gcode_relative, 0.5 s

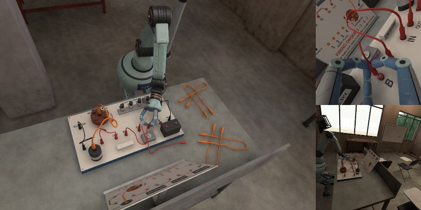R 492 -198 77, 75 -53 -39, -54 -15 -83, 6, tips 0 -8 131, 13 9 132, -9 2 130. Base. Camera 1017 -499 1047, -52 33 -79, 42 90 10

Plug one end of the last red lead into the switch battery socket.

G91 G1 X0.0 Y0.0 Z0.0 A0.0 B0.0 C0.0 S0.0
